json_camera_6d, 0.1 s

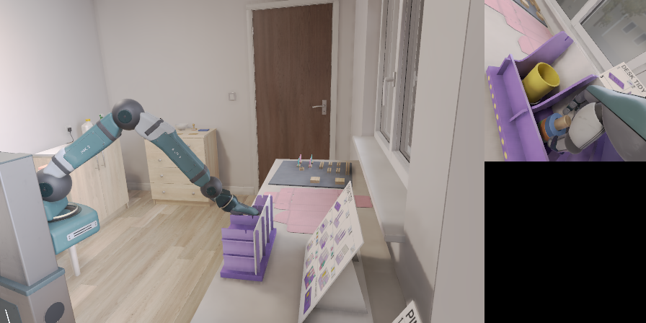R 32 265 1217, 16 97 18, 96 -19 19, 31, tips 16 14 124, 15 79 125, 7 43 71. Base. Camera 669, -5 -96 -28
{"arm": {"position": [0.032, 0.265, 1.217], "rotation": [-0.220, -0.145, 0.965, 0.963, -0.191, 0.190], "gripper": 0.031, "thumb": [0.016, 0.014, 0.124], "index": [0.015, 0.079, 0.125], "middle": [0.007, 0.043, 0.071]}, "base": [0.000, 0.000, 0.000]}

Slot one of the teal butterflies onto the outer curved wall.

{"arm": {"position": [0.032, 0.254, 1.214], "rotation": [-0.218, -0.143, 0.965, 0.963, -0.190, 0.189], "gripper": 0.032, "thumb": [0.016, 0.015, 0.124], "index": [0.015, 0.079, 0.126], "middle": [0.007, 0.043, 0.073]}, "base": [0.000, 0.000, 0.000]}
